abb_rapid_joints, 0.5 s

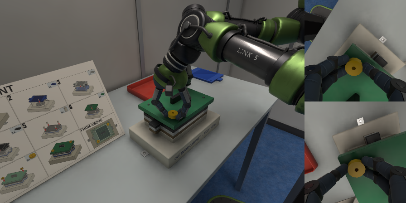R joints -26 -9 109 -32 -82 -120, 420 -112 158, -5 3 -100, -82 57 6, 22, tips 0 -20 145, 12 19 146, -12 20 146. L joints -32 -15 115 -27 -74 -132, 375 85 158, -6 -2 -100, 97 24 -6, 21, tips 0 19 145, 12 -19 146, -12 -19 147. Torso joints 845. Base. Camera 223 491 467, 40 -75 -53, -89 -45 -4
T_ROB_R: MoveAbsJ [-25.9,-8.7,109.1,-31.6,-81.8,-120.1], vmax, fine, tool0;
T_ROB_R: g_MoveTo 22.3;
T_ROB_R: Set_thumb [0.0,-19.9,144.9];
T_ROB_R: Set_index [11.5,19.4,146.2];
T_ROB_R: Set_middle [-11.5,19.7,146.3];
T_ROB_L: MoveAbsJ [-32.2,-15.4,115.1,-26.5,-74.1,-132.1], vmax, fine, tool0;
T_ROB_L: g_MoveTo 20.9;
T_ROB_L: Set_thumb [0.0,18.9,145.0];
T_ROB_L: Set_index [11.5,-18.8,146.5];
T_ROB_L: Set_middle [-11.5,-19.3,146.5];
Set_torso [845.0];
Set_base [0.0,0.0,0.0];

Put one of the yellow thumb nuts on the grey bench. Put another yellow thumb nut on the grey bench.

T_ROB_R: MoveAbsJ [-20.2,-12.5,112.7,-9.4,-64.4,-164.3], vmax, fine, tool0;
T_ROB_R: g_MoveTo 6.7;
T_ROB_R: Set_thumb [0.0,-10.6,141.7];
T_ROB_R: Set_index [11.5,11.8,144.3];
T_ROB_R: Set_middle [-11.5,11.9,143.9];
T_ROB_L: MoveAbsJ [-35.3,-9.8,110.3,-37.3,-98.4,-96.1], vmax, fine, tool0;
T_ROB_L: g_MoveTo 5.9;
T_ROB_L: Set_thumb [0.0,9.8,141.9];
T_ROB_L: Set_index [11.5,-9.9,143.5];
T_ROB_L: Set_middle [-11.5,-9.5,143.6];
Set_base [0.0,0.2,0.0];
